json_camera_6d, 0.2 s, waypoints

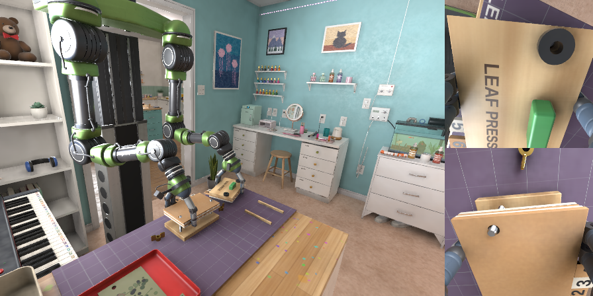R -138 231 733, 2 94 35, -76 -21 62, 103, tips 0 -59 146, 12 61 147, -12 61 147. L 35 188 1006, -6 96 27, 91 17 -38, 104, tips 0 61 146, 12 -60 147, -12 -60 147. Base. Camera 1370, 4 -95 -30
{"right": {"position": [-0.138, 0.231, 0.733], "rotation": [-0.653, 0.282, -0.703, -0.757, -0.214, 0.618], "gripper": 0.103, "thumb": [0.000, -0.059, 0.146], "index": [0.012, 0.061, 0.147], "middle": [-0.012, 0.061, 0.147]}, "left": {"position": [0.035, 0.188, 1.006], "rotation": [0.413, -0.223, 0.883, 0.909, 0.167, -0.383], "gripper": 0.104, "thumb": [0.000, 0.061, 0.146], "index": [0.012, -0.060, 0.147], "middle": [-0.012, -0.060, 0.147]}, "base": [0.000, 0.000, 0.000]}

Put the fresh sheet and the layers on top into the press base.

{"right": {"position": [-0.139, 0.236, 0.735], "rotation": [-0.653, 0.284, -0.702, -0.757, -0.213, 0.618], "gripper": 0.089, "thumb": [0.000, -0.030, 0.146], "index": [0.012, 0.036, 0.148], "middle": [-0.012, 0.037, 0.149]}, "left": {"position": [0.035, 0.187, 1.006], "rotation": [0.414, -0.223, 0.883, 0.908, 0.166, -0.384], "gripper": 0.089, "thumb": [0.000, 0.032, 0.147], "index": [0.012, -0.032, 0.147], "middle": [-0.012, -0.032, 0.147]}, "base": [0.000, 0.000, 0.000]}
